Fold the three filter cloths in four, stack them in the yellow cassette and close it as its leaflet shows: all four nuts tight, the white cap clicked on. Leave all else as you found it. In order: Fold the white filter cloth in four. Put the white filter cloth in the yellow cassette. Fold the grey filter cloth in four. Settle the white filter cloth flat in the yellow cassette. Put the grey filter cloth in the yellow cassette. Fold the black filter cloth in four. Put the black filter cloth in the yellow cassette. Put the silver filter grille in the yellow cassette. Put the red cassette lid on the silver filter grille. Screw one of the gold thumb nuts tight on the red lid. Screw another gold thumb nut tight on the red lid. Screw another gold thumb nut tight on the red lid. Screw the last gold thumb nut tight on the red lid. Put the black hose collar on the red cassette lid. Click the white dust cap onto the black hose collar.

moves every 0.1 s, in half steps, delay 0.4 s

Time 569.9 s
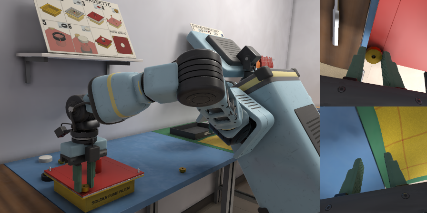C509 R573585587500600500573500568035e639537626 L452586416500600500570500572027e520508385

L500500500500500500513
hold
hold
hold
hold
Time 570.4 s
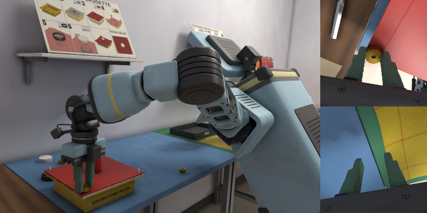C509 R573585587500600500573500568035e639537626 L452586416500600500550500587029e519507386

hold
L500500500500484500500
L500500500500446500500
L500500500501412501500
L500500500501400501500
L500498500501398501500
L499498501501400501500
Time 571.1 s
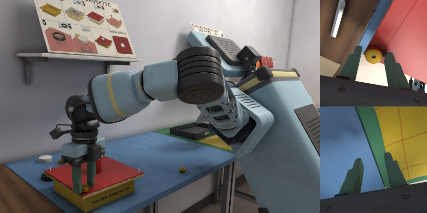C509 R573585587500600500573500568035e639537626 L452587416500600500534500594039e519506386

L499500501500430500500
hold
L500500500500494500500
hold
hold
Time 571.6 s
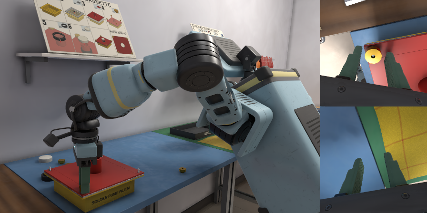C509 R573585587500600500573500568035e639537626 L452586416500600500452500588039e519500391

L500500500500502500496
hold
L500500500500500500496
hold
L500500500500500500496
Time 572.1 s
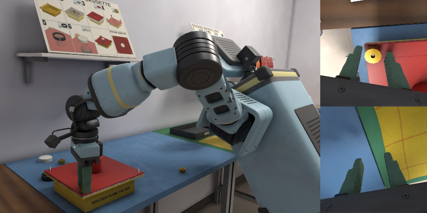C509 R573585587500600500573500568035e639537626 L452586416500600500450500586035e519499392

hold
L500500500500500500496
hold
hold
hold
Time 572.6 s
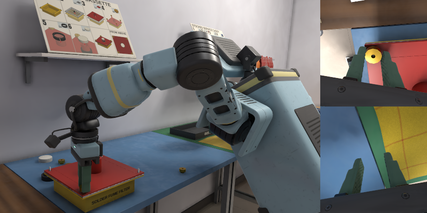C509 R573585587500600500573500568035e639537626 L452586416500600500450500587027e519499392

L499500501500500500496
hold
L500500500
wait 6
L500500500500504500500
L500500500500512500500
L500500500500518500500
L500500500500520500500
L500500500500522500506
L500500500500524500500
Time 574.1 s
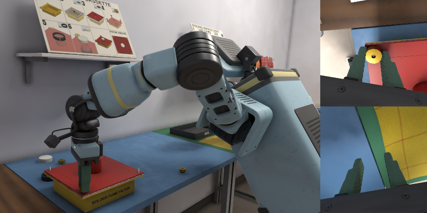C509 R573585587500600500573500568035e639537626 L452586416500600500453500588025e519500391

L500500500500524500500
L500500500500522500500
L500500500500518500500
L500500500500514500500
L500500500500510500500
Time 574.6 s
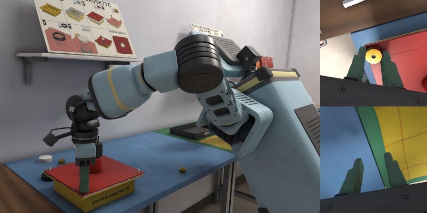C509 R573585587500600500573500568035e639537626 L452586416500600500471500596026e519502390

L500502500500508500500
L500500500500498500500
hold
hold
hold
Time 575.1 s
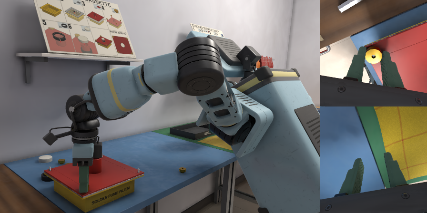C509 R573585587500600500573500568035e639537626 L452586416500600500482500598026e519503389

hold
L500500500500500500513
hold
hold
hold
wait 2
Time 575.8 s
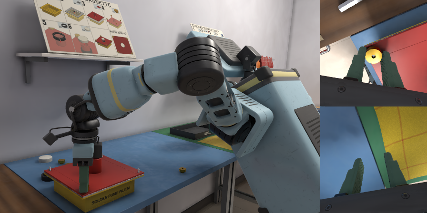C509 R573585587500600500573500568035e639537626 L452586416500600500480500598034e519503389

L500500500500486500500
L500500500500450500500
L499500501500434500500
L499500501501458501500
L500500500
L501500499500498500500
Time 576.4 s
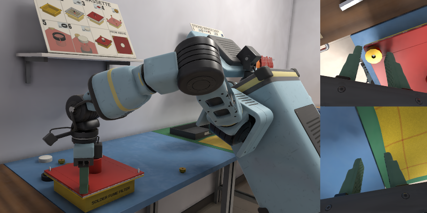C509 R573585587500600500573500568035e639537626 L452586416500600500465500594039e519501390

hold
hold
L500500500500500500461
hold
hold
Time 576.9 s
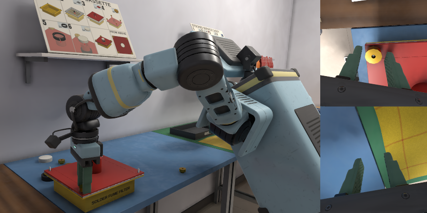C509 R573585587500600500573500568035e639537626 L452586416500600500448500585039e519500391

hold
hold
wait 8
L499500501500504500500
L499500501500512500500
L499500501500520500500
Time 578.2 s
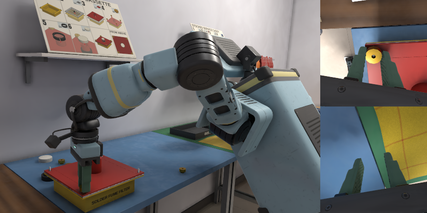C509 R573585587500600500573500568035e639537626 L452586416500600500448500585025e519500391

L500500500500522500500
L500500500500522500500
L500500500500524500500
L500500500500522500500
L500500500500516500500
L500500500500512500500
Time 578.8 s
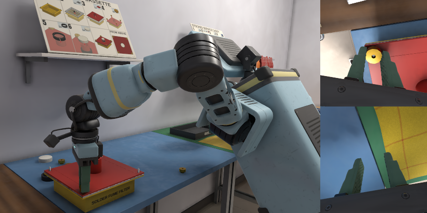C509 R573585587500600500573500568035e639537626 L452586416500600500459500591025e519501390

L500500500500510500500
L500500500500500500500
hold
hold
hold
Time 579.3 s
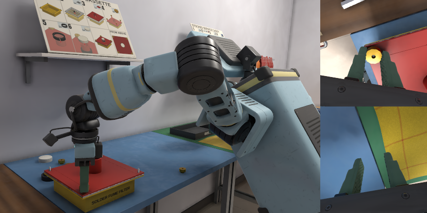C509 R573585587500600500573500568035e639537626 L452586416500600500472500596024e519502389

hold
L500500500500498500514
hold
hold
hold
hold
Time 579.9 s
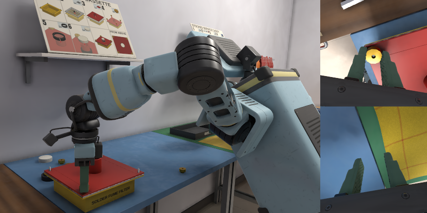C509 R573585587500600500573500568035e639537626 L452586416500600500471500596034e519502389

L500490500
L500476500
L499464501
L495460507500502500503
L485462522500512500500
L473470535500522500500
L465478545499526499500
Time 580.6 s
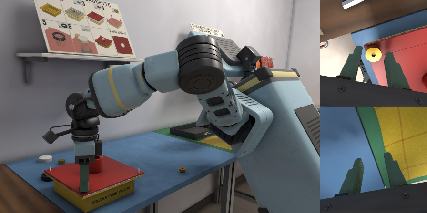C509 R573585587500600500573500568035e639537626 L452583416499600500471500596038e520501389

L461482549499528499500
L461484552500530500500
L462486553500530500500
L466490558500528500500
L468498566500526500500e454510536
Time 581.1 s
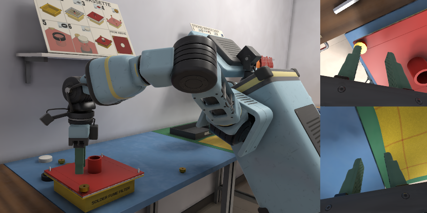C509 R573585587500600500573500568035e639537626 L446574424500600499486501599041e513503393

L470504571500526500500e455504543
L471506575500526500500e455502549
L471506575501526501500e458500552
L472504574501526501503e462496556
L472504574500526500500e464494562
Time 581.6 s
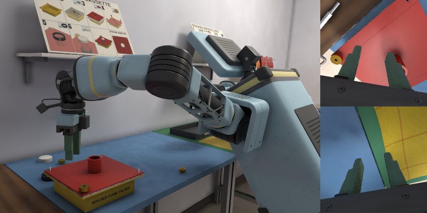C509 R573585586500600500573500568035e639537626 L437572440500600499513501599041e501507401

L472506574501526499500e466496566
L471510572503526500500
L472512574501524501500
L474520572500522500500
L474528569500518500500
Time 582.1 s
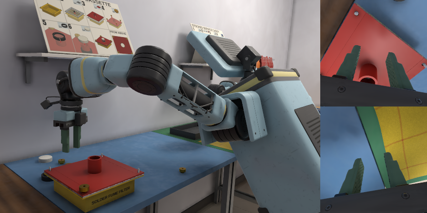C509 R573585587500600500573500568035e639537626 L429573459500600499536501593044e490506418

L474532567501516501500
L475530568501518501500
L475530568500518500500
L475532568500516500500e475542565
L477538561501514501500e475552553
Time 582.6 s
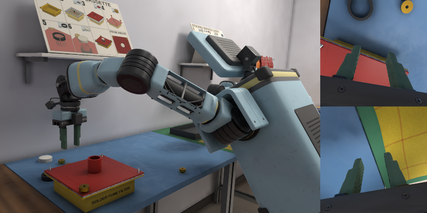C509 R573585587500600500573500568035e639537626 L422579478501600500554500584044e482509436

L478546550501512501500e481552547
L484548533
L492546518
L498540507e490528504
L499530501e493524495
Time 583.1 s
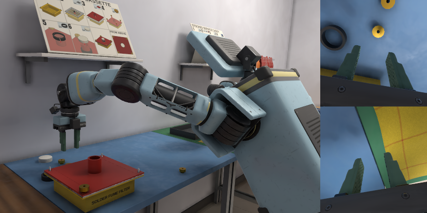C509 R573585587500600500573500568035e639537626 L415588495500600500566500575044e476520453

L499516499
hold
hold
hold
hold
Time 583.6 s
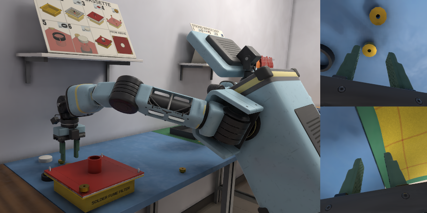C509 R573585586500600500573500568035e639537626 L413598499500600500567500574044e474527455

hold
L500504497
L500506497500500500497
L499510496
L499510496500500500497
L497510494
L499510496
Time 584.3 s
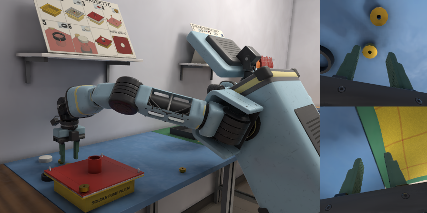C509 R573585587500600500573500568035e639537626 L414599498500600500567500574042e474527455

L499512496
L500512497
L501512499
L500510500500500500497
L500510500
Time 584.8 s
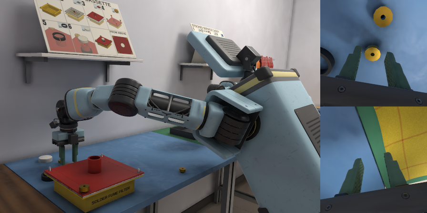C509 R573585587500600500573500568035e639537626 L413602497500600500567500574039e474528454

L499506501
L500504500
L500500500
hold
hold
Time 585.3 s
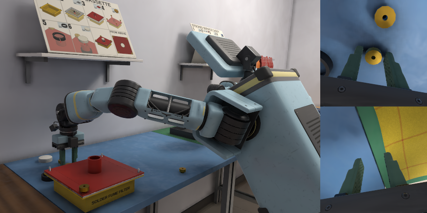C509 R573585587500600500573500568035e639537626 L413604497500600500567500574036e474530454

hold
hold
L500500500500500497494
L499500501
L499502501500502500500
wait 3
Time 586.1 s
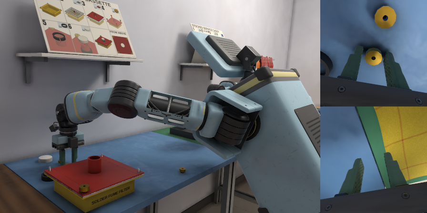C509 R573585587500600500573500568035e639537626 L413604497501600500567499574030e474530455

hold
hold
L500498500500500500494
hold
L500500500500500500494
hold
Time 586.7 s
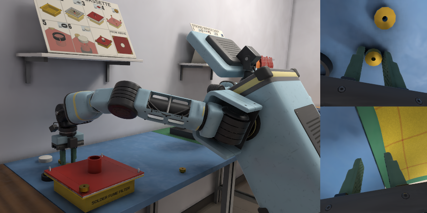C509 R573585587500600500573500568035e639537626 L413605497500600500568500573030e474530455

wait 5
L500490500
L500478500
L500464500500498500500
L501454499
L510446496
L522442494
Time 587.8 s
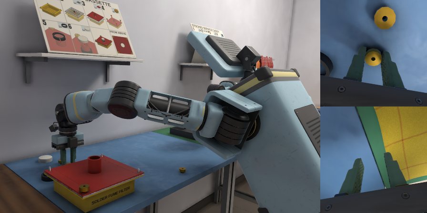C509 R573585587500600500573500568035e639537626 L413603497500600500568500573026e474529454

L536444489
L548450484
L555454483
L557458483
L559466479
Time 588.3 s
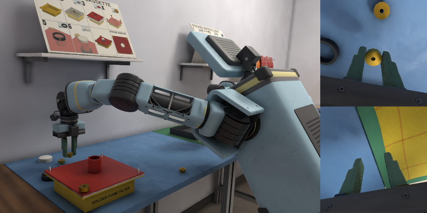C509 R573585587500600500573500568035e639537626 L416590496500600500567500574026e476520448

L561472478
L564482475500498500500
L565488474
L559492476
L546494480
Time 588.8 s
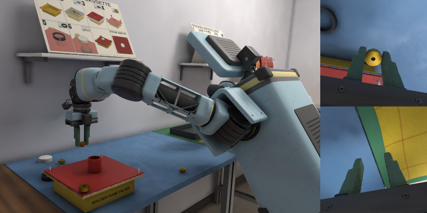C509 R573585587500600500573500568035e639537626 L431579491500600500567500574026e481512432

L533496486
L525496491
L514496495
hold
hold
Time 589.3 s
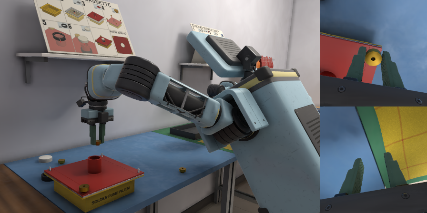C509 R573585587500600500573500568035e639537626 L446576485500600501567500574026e486512419

hold
L500502500
L500504500
L500508500
L501510501
L501512501500502500500
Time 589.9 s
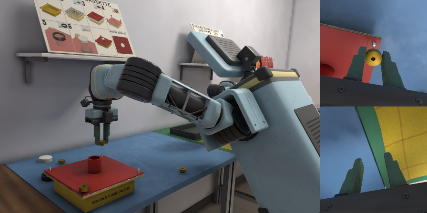C509 R573585587500600500573500568035e639537626 L449576485500600500567500574026e486512418

L500512500
L500512500
L500510500
L499510501
L499510501
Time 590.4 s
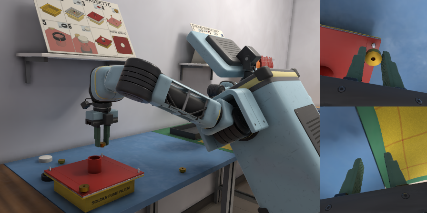C509 R573585587500600500573500568035e639537626 L449578485500600500567500574026e486513418

L500510500
L501510499497500500500
L500508500
L500504500500500500500
hold
